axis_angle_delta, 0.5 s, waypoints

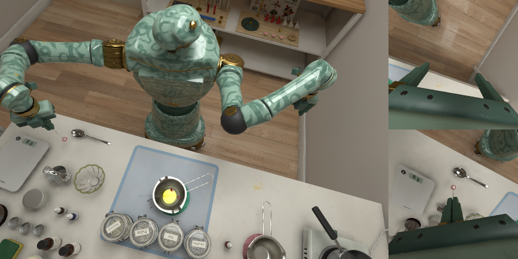R 473 -418 189, -1 -1 -100, -46 89 -1, 1. L 318 473 241, 0 0 -100, 0 100 0, 110. Base. Camera 780 82 913, -45 4 -89, -8 99 9

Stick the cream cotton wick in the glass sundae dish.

right position: 6.7 6.5 4.1; rotation: 0.00 0.03 1.00 16.0; gripper: 0.0
left position: 0.0 0.0 -0.1
base: 0.0 0.1 0.0
